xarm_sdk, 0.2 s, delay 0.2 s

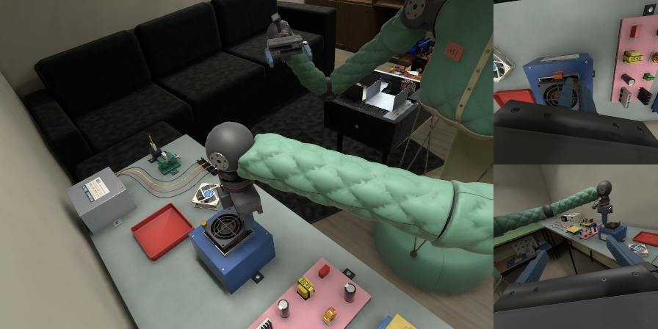R 601 -232 271, 26 96 -7, 97 -26 2, 110. L 918 189 135, 0 0 -100, -2 100 0, 12. Camera 991 620 670, -16 -74 -65, -93 34 -15
right.set_servo_cartesian([600.8, -232.0, 271.3, 165.5, -85.8, 89.5])
right.set_gripper_position(850)
left.set_servo_cartesian([918.2, 188.5, 135.0, 179.8, 0.0, -178.8])
left.set_gripper_position(95)

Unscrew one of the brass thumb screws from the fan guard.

right.set_servo_cartesian([600.8, -231.7, 271.3, 164.6, -85.8, 90.4])
left.set_servo_cartesian([918.0, 188.6, 134.5, 179.8, 0.1, -127.7])
left.set_gripper_position(1)
